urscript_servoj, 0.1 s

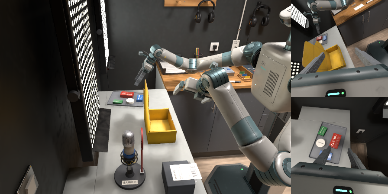R joints 53 40 -28 88 -137 91 25, 782 -418 109, 52 -3 -85, -8 -100 -2, 71. L joints 65 40 -37 112 -79 86 -41, 566 98 278, 5 -73 -68, -95 19 -27, 128. Torso joints 746. Base. Camera 853 892 754, -9 -86 -51, -100 10 1
servoj([0.9197, 0.7015, -0.4935, 1.5407, -2.3892, 1.5908, 0.4302]) # right
rq_move(114) # right
servoj([1.1389, 0.6902, -0.6430, 1.9503, -1.3703, 1.5061, -0.7134]) # left
rq_move(0) # left
set_torso([0.746])
set_base([0.000, 0.000, 0.0000])

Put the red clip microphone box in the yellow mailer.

servoj([1.0501, 0.5546, -0.5786, 1.3004, -2.5160, 1.6113, 0.5152]) # right
servoj([1.1385, 0.6906, -0.6422, 1.9521, -1.3696, 1.5053, -0.7127]) # left
set_base([0.000, 0.000, 0.0001])
